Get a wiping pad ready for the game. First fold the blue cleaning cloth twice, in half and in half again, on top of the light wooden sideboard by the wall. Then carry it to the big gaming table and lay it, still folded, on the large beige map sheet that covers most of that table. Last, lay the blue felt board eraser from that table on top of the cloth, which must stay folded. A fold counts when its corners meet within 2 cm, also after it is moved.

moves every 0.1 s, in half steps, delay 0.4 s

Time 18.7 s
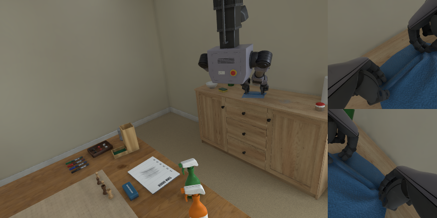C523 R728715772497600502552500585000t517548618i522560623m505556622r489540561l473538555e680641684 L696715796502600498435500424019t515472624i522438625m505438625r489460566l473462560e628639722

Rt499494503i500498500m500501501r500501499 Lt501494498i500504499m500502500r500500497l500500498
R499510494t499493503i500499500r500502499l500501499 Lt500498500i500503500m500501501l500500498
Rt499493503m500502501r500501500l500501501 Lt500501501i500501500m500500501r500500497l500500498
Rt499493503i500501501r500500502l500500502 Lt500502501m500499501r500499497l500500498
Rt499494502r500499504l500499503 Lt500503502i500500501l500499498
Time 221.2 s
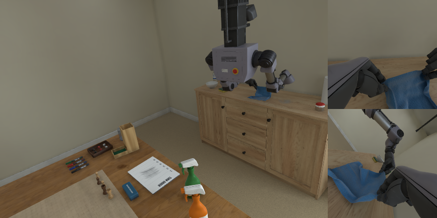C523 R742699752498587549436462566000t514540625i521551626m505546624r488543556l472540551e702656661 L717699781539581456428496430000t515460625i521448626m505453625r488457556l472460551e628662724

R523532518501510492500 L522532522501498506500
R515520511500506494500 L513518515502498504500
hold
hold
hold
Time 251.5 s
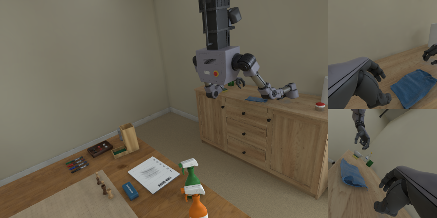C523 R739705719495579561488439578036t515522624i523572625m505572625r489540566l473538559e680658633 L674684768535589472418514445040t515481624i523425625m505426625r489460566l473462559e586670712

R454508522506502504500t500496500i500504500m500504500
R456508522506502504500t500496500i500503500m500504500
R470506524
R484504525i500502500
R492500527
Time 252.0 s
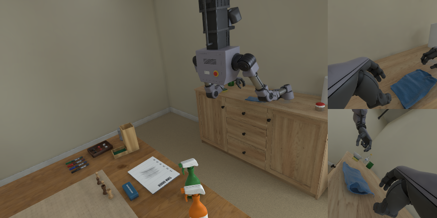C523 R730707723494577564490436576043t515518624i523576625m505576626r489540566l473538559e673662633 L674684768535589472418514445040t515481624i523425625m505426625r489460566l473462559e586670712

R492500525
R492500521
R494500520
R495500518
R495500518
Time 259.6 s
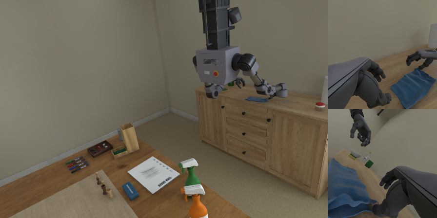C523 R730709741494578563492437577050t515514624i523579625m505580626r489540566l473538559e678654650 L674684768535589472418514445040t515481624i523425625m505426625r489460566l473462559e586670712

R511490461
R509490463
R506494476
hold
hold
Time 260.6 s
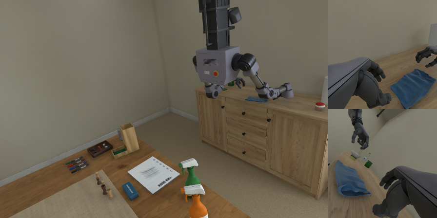C523 R734706728494578563492437577050t515514624i523579625m505580626r489540566l473538559e677659639 L674684768535589472418514445040t515481624i523425625m505426625r489460566l473462559e586670712

R469486511476482494500t500504500i500495500m500495500r500500501
R469486511476480494500
R469486509476480494500t500505500i500495500m500495500
R469484511476480494500t500501500i500500501m500499500r500500499
R471488510476480494500t500501500i500500501m500499500
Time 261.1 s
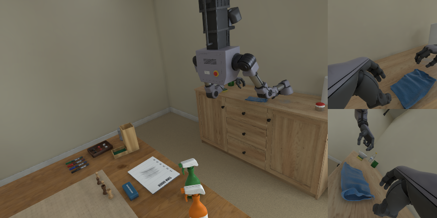C523 R730704729490584553482446582048t515516624i523579625m505579626r489540566l473538559e675658643 L674684768535589472418514445040t515481624i523425625m505426625r489460566l473462559e586670712

R469496509477480492500i500499500m500498500
R469506511479480490500t500504500i499494500m500495500
R465512511479478488500t500505500i499493500m500495500
R465514511479480486500t500505500i499494500m500495500
R467514511479480486500t500505500
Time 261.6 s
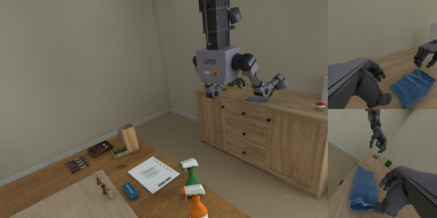C523 R721701731488594531464466587040t515520625i523575626m505574626r489540566l473538559e672656652 L674684768534589472418514445040t515481624i523425625m505426625r489460566l473462559e586670712

R469514511479480488500t500501499i500497499
R469512511477478486500t500501500i500497500m500498500
R469514509479480486500t500503500m500498500
R477520508487488491500t500501500i500499500m500499500
R490528503492496495500m500499500
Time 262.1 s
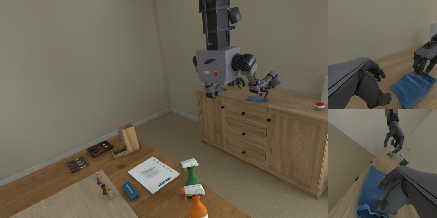C523 R713704733495599511445488583027t515526625i522567626m505567626r489540566l473538559e667653663 L674684768534590472418514445040t515481624i523425625m505426625r489460566l473462559e586670712

R496530502494500496500t500501500i500499500
R496528502
R498518502
Rt500499500i500503500m500502500
R502500498t500498500
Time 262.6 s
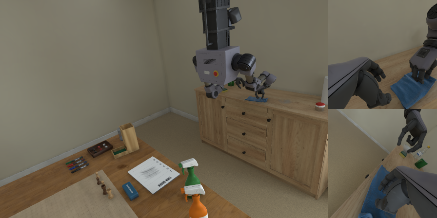C523 R707709735503600496435505575022t515528624i522565626m505565626r489540566l473538559e663649671 L674684768534590472418514445040t515481624i523425625m505426625r489460566l473462559e586670712

R504500496502500502500t500499500i500502500m500501500
R504500494t500496500i500503500m500504500
R506500495502500502500t500499500i500501500m500501500
R504500496t500496500i500504500m500504500
R504500496502500500500t500499500i500501500m500501500
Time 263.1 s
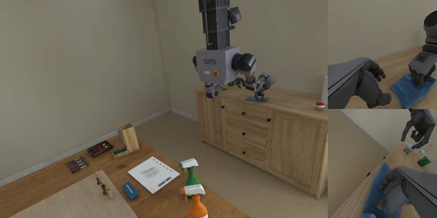C523 R706713735505600494435507576023t515528624i522566626m505566626r489540566l473538559e663649671 L674684768535589472418514445040t515481624i523425625m505426625r489460566l473462559e586670712

R504500494502500500500t500496500i500504500m500504500
R504500494502500502500t500499500i500501500m500501500
R504500494t500496500i500504500m500504500
R504500496t500499500i500501500m500501500
R504500496t500496500i500504500m500504500
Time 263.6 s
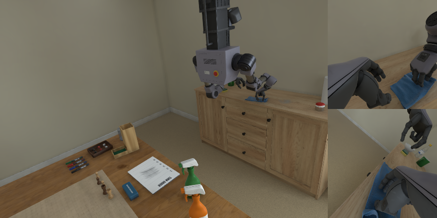C523 R708713734503600496435505576030t515524624i522570626m505570626r489540566l473538559e664649670 L674684768535589472418514445040t515481624i523425625m505426625r489460566l473462559e586670712

R504500496502500500500t500499500i500501500m500501500
R504500494t500496500i500504500m500504500
R504502494t500499500i500500499m500501500
R504500496500500502500t500496500i500504500m500504500
R504500496t500499500i500501500m500500499
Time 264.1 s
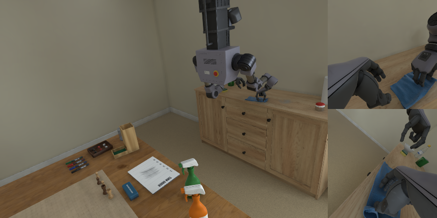C523 R709714732502600497435504576037t515521624i523573626m505573626r489540566l473538559e665650669 L674684768535589472418514445040t515481624i523425625m505426625r489460566l473462559e586670712

R504500494t500495500i500504500m500503500
R504500494502500500500t500498500i500501500m500501500
R504500496t500495500i500504500m500504500
R504500494t500499500i500501500m500501500
R504500494t500496500i500504500m500504500
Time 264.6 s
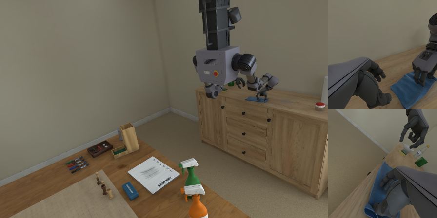C523 R710714731501600498435503576045t515518624i523577626m505577625r489540566l473538559e666650668 L674684768535589472418514445040t515481624i523425625m505426625r489460566l473462559e586670712

R506498495t500494500i501506500m500506500
R513482491502500502500t500490500i501509500m500510500
R521464486504500504500t500499500i500500499m500501500
R532458477506502504500t500499500i500501500m500501500
R539460469505504506500t500499500i500501500m500501500
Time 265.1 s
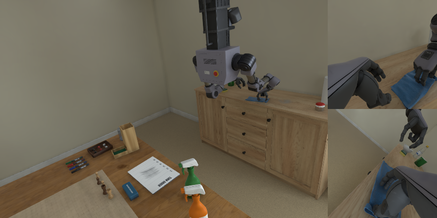C523 R711714730501600498435502576051t515514624i523580625m505580625r489540566l473538559e667650667 L674684768535589472418514445040t515481624i523425625m505426625r489460566l473462559e586670712

R541462465507504507500m500502500
R543460467507504507500t500501500i500499500m500499500
R543462467507504507500t500503500
R541464469507504507500t500501500i500499500m500499500
R524478480506502504500t500502500i500499500m500499500
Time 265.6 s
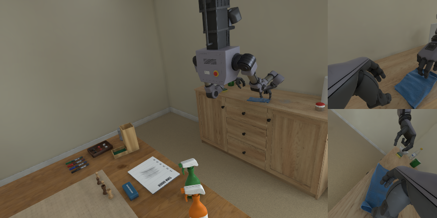C523 R717706725498600502436497577063t515508624i524586625m505586625r489540566l473538559e671651663 L674684768535589472418514445040t515481624i523425625m505426625r489460566l473462559e586670712

R509492493t500501500i500499500m500499500
hold
hold
B500500501
B498507511
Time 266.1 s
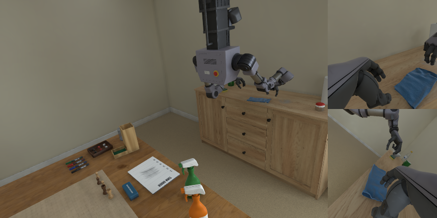C523 R727696717493599509438489578062t515509624i524585625m505586625r489540566l473538559e680650655 L674684768535589472418514445040t515481624i523425625m505426625r489460566l473462559e586670712

B494518528
B490528543
B489532548
B491527540
B495516524
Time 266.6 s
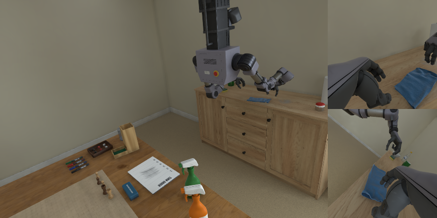C523 R727696719493599509438489577061t515509624i524585625m505585625r489540566l473538559e679650657 L673684769535589472419514444040t515481624i523425625m505426625r489460566l473462559e585670712

hold
hold
hold
hold
hold
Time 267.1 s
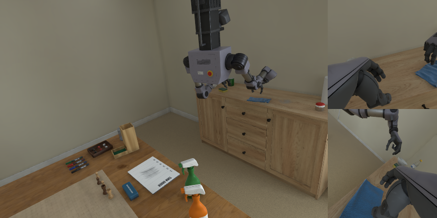C523 R702696746491599508427488568060t515510624i524585625m505585625r489540566l473538559e666650677 L642684788538590477427514433040t515481624i523425625m505426625r489460566l473462559e565671719

hold
R502502498
R508516495496498496500t500504500i500496500m500496500
R517530489493496491500t500506500i499493500m500493500
R521538488491496489500t500509500i499491500m500490500
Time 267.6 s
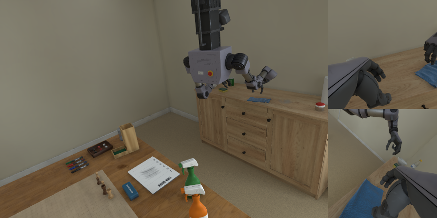C523 R704696745491599508427488568060t515509624i524585625m505585625r489540566l473538559e667650676 L644684787538589477427514433040t515481624i523425625m505426625r489460566l473462559e565670718

R521540488491496489500t500510500m500495500
R513538491493498491500t500504500i500495500m500495500
R506536497496498496500t500503500i500495500m500496500
R500536500i500498500m500498500
R498530502t501511498i500494499m500494498r500500498l500500499
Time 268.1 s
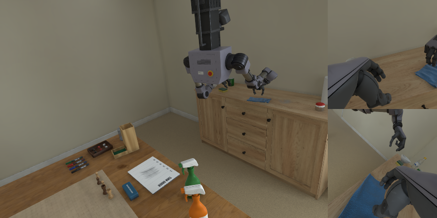C523 R707702743496600503426495567049t515515624i523578625m505578626r489540566l473538559e668648678 L644684787538589477427514433040t515481624i523425625m505426625r489460566l473462559e565670718

R498518502t500502500i500499500m500499500r500500501l500500501
Rt500505499i500497499m500497499r500500501l500499500
Rt499496501i500502501m500501501l500500501
Ri500501500
hold
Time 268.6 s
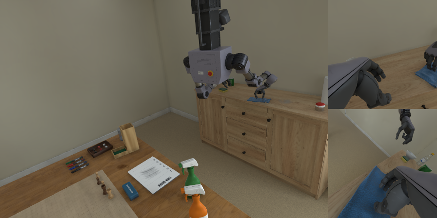C523 R709711742500600500425500566035t515522624i523572625m505572625r489540565l473538559e669645680 L644684787538589477427514433040t515481624i523425625m505426625r489460566l473462559e565670718

R500504500
R500506500
R500506502
R500506500
R500506500
R500506500
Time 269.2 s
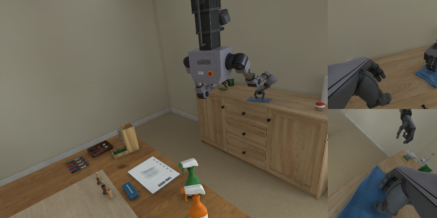C523 R709713742500600500425500566034t515523625i523571625m505571625r489540566l473538560e669645680 L644684787538589477427514433040t515481624i523425625m505426625r489460566l473462559e565670718

R500506500
R500506500t500503500m500498500
Rt500506500i500496500m500495500
hold
Rt500506500m500495500
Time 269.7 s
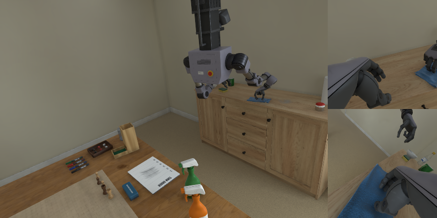C523 R709714742500600500425500566034t515522625i523571625m505571625r489540566l473538560e670644681 L644684787538589477427514433040t515481624i523425625m505426625r489460566l473462559e565670718

Rt500506500i500496500m500495500
Ri500496500m500495500
Rt500506499m500495500
Rt500506499i500496500m500495500
Rt500506500i500496500m500495500
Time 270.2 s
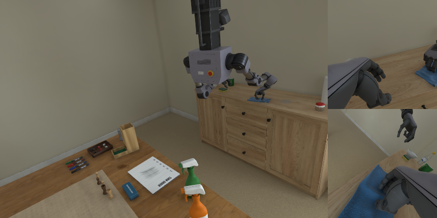C523 R709714742500600500425500566025t515527625i522567625m505566625r489540566l473538560e670644681 L644684787538589477427514433040t515481624i523425625m505426625r489460566l473462559e565670718

Ri500496500m500495500
R498506498t500504500i500496500m500495500
Rt500506500i500496500m500495500
Rt500506499i500496500m500495500
Rt500507500i500495500m500495500
